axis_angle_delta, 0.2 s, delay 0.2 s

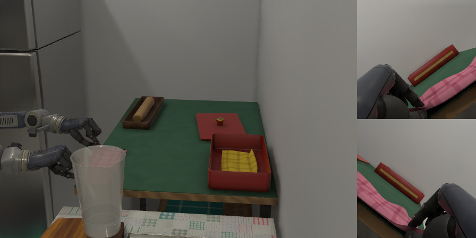R 588 -96 22, 69 17 -70, 68 17 71, 0, tips 15 34 124, 18 48 125, 6 44 71, -10 40 63, -21 39 57. L 589 112 23, 70 -14 -70, -68 14 -72, 0, tips 15 -36 125, 17 -50 125, 7 -44 73, -10 -40 65, -21 -39 59. Base. Camera 986 -1240 590, -9 94 -32, 100 9 0

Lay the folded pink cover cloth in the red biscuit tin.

right position: 0.1 0.0 1.3; rotation: -0.62 -0.76 -0.18 0.1; thumb: 0.1 1.1 -0.3; index: 0.2 -1.2 -0.5; middle: 0.0 0.0 -0.5; ring: 0.0 0.0 -0.4; little: 0.0 0.0 -0.3
left position: 0.1 0.0 1.3; thumb: 0.1 -1.2 -0.3; index: 0.2 1.1 -0.4; middle: 0.0 0.0 -0.4; ring: 0.0 0.0 -0.4; little: 0.1 -0.1 -0.3
base: 0.0 0.0 0.0
